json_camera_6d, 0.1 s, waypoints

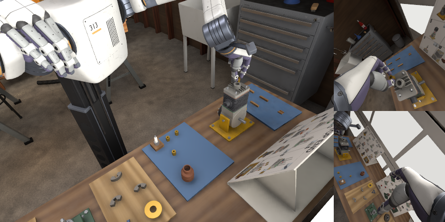R -220 -96 402, 11 74 66, 91 20 -37, 96, tips 15 -12 123, 21 106 124, 4 106 125, -13 107 122, -28 104 102. L 255 -122 768, 10 74 67, -79 47 -40, 4, tips 16 -35 124, 15 -63 125, 7 -44 75, -10 -40 66, -22 -40 59. Base. Camera 668, -10 -74 -67
{"right": {"position": [-0.220, -0.096, 0.402], "rotation": [0.408, -0.642, 0.649, 0.907, 0.203, -0.370], "gripper": 0.096, "thumb": [0.015, -0.012, 0.123], "index": [0.021, 0.106, 0.124], "middle": [0.004, 0.106, 0.125], "ring": [-0.013, 0.107, 0.122], "little": [-0.028, 0.104, 0.102]}, "left": {"position": [0.255, -0.122, 0.768], "rotation": [0.606, 0.488, -0.629, -0.789, 0.467, -0.398], "gripper": 0.004, "thumb": [0.016, -0.035, 0.124], "index": [0.015, -0.063, 0.125], "middle": [0.007, -0.044, 0.075], "ring": [-0.010, -0.040, 0.066], "little": [-0.022, -0.040, 0.059]}, "base": [0.000, 0.000, 0.000]}

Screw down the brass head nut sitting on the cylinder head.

{"right": {"position": [-0.220, -0.096, 0.402], "rotation": [0.408, -0.642, 0.649, 0.907, 0.203, -0.370], "gripper": 0.096, "thumb": [0.015, -0.012, 0.123], "index": [0.021, 0.106, 0.124], "middle": [0.004, 0.106, 0.125], "ring": [-0.013, 0.107, 0.122], "little": [-0.028, 0.104, 0.102]}, "left": {"position": [0.256, -0.122, 0.768], "rotation": [0.142, 0.649, -0.747, -0.985, 0.170, -0.040], "gripper": 0.000, "thumb": [0.017, -0.046, 0.120], "index": [0.018, -0.049, 0.121], "middle": [0.007, -0.044, 0.072], "ring": [-0.010, -0.040, 0.063], "little": [-0.021, -0.040, 0.056]}, "base": [0.000, 0.000, 0.000]}
